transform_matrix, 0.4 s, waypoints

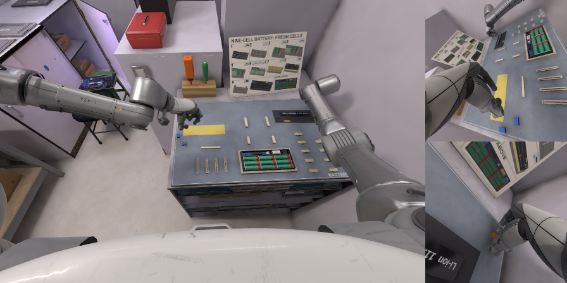R 772 -595 23, -7 -42 -91, 99 -11 -3, 1, tips 18 38 123, 19 64 124, 7 47 80, -11 43 71. L 544 67 146, 0 0 -100, -51 86 0, 10, tips 17 -32 122, 18 -69 124, 7 -47 80, -11 -43 71. Base. Camera 127 -4 662, 55 -2 -84, -4 -100 0
right matrix: 0.086 0.994 -0.069 0.772 0.903 -0.107 -0.416 -0.595 -0.421 -0.027 -0.907 0.023; gripper: 0.001; thumb: 0.018 0.038 0.123; index: 0.019 0.064 0.124; middle: 0.007 0.047 0.080; ring: -0.011 0.043 0.071
left matrix: -0.860 -0.510 0.001 0.544 -0.510 0.860 -0.004 0.067 0.001 -0.004 -1.000 0.146; gripper: 0.010; thumb: 0.017 -0.032 0.122; index: 0.018 -0.069 0.124; middle: 0.007 -0.047 0.080; ring: -0.011 -0.043 0.071
base: 0.000 0.000 0.000

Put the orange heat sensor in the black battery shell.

right matrix: 0.009 0.999 -0.036 0.759 0.907 -0.023 -0.420 -0.583 -0.421 -0.029 -0.907 0.049; gripper: 0.000; thumb: 0.019 0.052 0.117; index: 0.021 0.050 0.117; middle: 0.007 0.047 0.075; ring: -0.011 0.043 0.066
left matrix: -0.860 -0.510 0.001 0.545 -0.510 0.860 -0.005 0.067 0.001 -0.005 -1.000 0.146; thumb: 0.016 -0.032 0.122; index: 0.018 -0.070 0.124; ring: -0.011 -0.043 0.072
